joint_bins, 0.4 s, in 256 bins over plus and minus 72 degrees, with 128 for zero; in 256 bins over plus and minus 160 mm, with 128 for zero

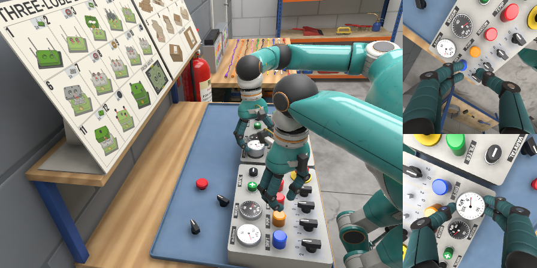R joints 112 36 -62 89 -82 93 -127, 475 48 919, -11 17 -98, 90 43 -3, 48, tips 0 -33 145, 12 33 147, -12 32 146. L joints 128 103 -84 119 -68 95 -97, 410 339 988, 0 0 -100, -79 -62 0, 21, tips 0 20 145, 12 -18 147, -12 -19 147. Torso joints 381. Base. Camera 461 786 1435, 20 -82 -54, -98 -19 -8

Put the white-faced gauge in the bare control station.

129 127 126 130 125 128 130 67 128 128 128 128 128 128 128 128 128 128 128 128 128 128 128 128 43 128 128 128 128 128 128 128 128 128 128 128 128 128
